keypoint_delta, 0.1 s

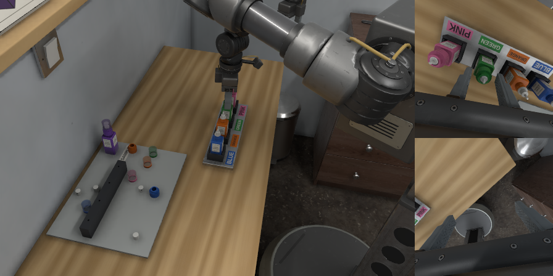R 308 611 1231, 0 100 0, 68 0 73, 110. L 84 707 938, 0 100 0, -5 0 -100, 43. Base. Camera 815, 2 68 73, 100 -3 0

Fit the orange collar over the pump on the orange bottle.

R500500500 L497474498504499499495499499 B500500500
